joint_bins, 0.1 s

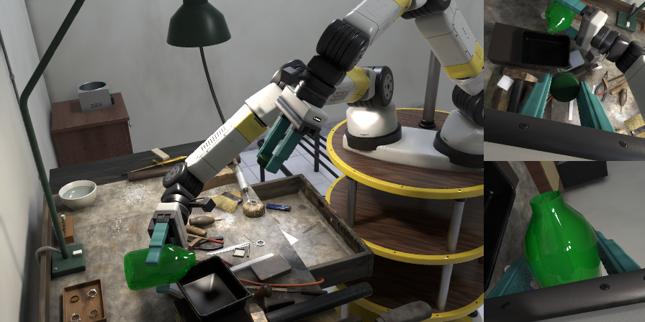R joints 6 67 -42 69 132 65 -33, 907 -355 168, 92 34 -21, 21 3 98, 77. L joints -53 41 -45 74 46 55 138, 699 -204 347, 33 -44 -83, -69 -72 11, 37. Camera 1494 165 818, -78 -42 -47, -45 89 -5

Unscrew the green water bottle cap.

127 128 127 128 128 128 124 166 128 128 128 128 128 128 128 62
